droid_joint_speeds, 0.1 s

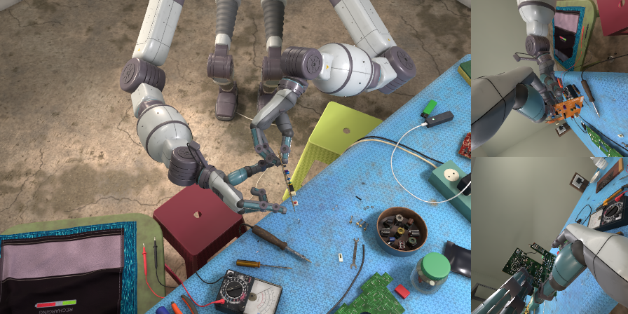R joints 101 17 -42 66 115 -40 32, 997 101 172, -22 97 6, 97 22 -8, 83, tips 21 -14 152, 22 125 154, 8 54 93. L joints 107 34 -45 107 40 -70 -52, 938 108 218, 87 29 -41, -23 95 19, 0, tips 21 -48 152, 28 -64 154, 7 -65 154. Torso joints 165. Camera 1746 44 1397, -56 -3 -83, -6 100 0

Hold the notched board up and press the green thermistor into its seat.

[0.00, 0.00, 0.00, 0.00, 0.00, 0.00, 0.00, 0.30, 0.000, 0.000, 0.000, 0.000, 0.000, 0.000, 0.000, 0.000, 0.000, 0.00, 0.00, 0.00, 0.00, 0.00, 0.00, 0.00, 1.00, 0.000, 0.000, 0.000, 0.000, 0.000, 0.000, 0.000, 0.000, 0.000, 0.000]
